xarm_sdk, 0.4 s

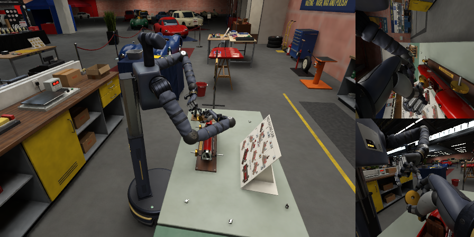R 358 -174 179, -71 49 -52, 21 84 51, 26, tips 15 17 124, 15 73 125, 6 44 65, -10 43 57, -21 41 52. L 339 -133 209, 27 -69 -67, 86 48 -15, 36, tips 15 -11 124, 15 -82 126, 6 -44 74, -10 -40 66, -22 -39 59. Base. Camera -188 -1312 892, 27 83 -49, 95 -32 -3
right.set_servo_cartesian([358.3, -174.1, 179.0, 135.6, -43.7, -159.7])
right.set_gripper_position(230)
right.move_thumb(15.1, 17.5, 124.2)
right.move_index(14.5, 72.7, 125.4)
right.move_middle(6.4, 44.2, 64.7)
right.move_ring(-10.0, 42.9, 57.2)
right.move_little(-21.3, 41.5, 51.7)
left.set_servo_cartesian([338.6, -132.7, 209.5, -167.2, 46.3, 128.6])
left.set_gripper_position(323)
left.move_thumb(15.1, -11.5, 124.4)
left.move_index(14.9, -82.2, 125.6)
left.move_middle(6.3, -43.6, 74.2)
left.move_ring(-9.8, -40.1, 65.9)
left.move_little(-21.5, -39.1, 59.4)
base.move(0.0, 0.0, 0.0)

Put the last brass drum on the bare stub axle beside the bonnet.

right.set_servo_cartesian([358.7, -174.7, 178.9, 135.5, -43.7, -159.6])
right.set_gripper_position(96)
right.move_thumb(16.2, 24.7, 123.2)
right.move_index(16.1, 65.8, 124.4)
right.move_middle(6.4, 44.2, 64.8)
right.move_ring(-10.1, 43.0, 57.2)
right.move_little(-20.9, 41.5, 51.8)
left.set_servo_cartesian([347.8, -156.7, 187.9, -167.1, 45.9, 128.2])
left.set_gripper_position(320)
left.move_thumb(15.2, -11.6, 124.4)
left.move_index(14.9, -82.3, 125.6)
left.move_middle(6.3, -43.5, 74.0)
left.move_ring(-9.8, -40.2, 66.0)
left.move_little(-21.3, -39.1, 59.5)
